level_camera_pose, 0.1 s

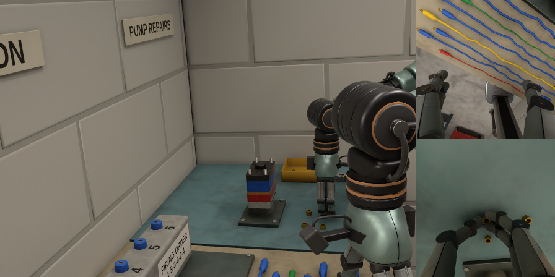R 251 504 1126, 0 100 0, -32 0 -95, 2, tips 0 -13 145, 12 8 147, -12 6 146. L 159 358 486, 0 100 0, -18 0 98, 126, tips 0 75 145, 12 -74 147, -12 -74 147. Base. Camera 521, -2 26 97, 100 8 0
R563626532500600500468500405002t500500500i500500500m500500500 L540590372500600500482500598126t500500500i500500500m500500500 B500500500

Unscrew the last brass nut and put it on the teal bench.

R563624532500600500467500406007t500497500i500503500m500504500
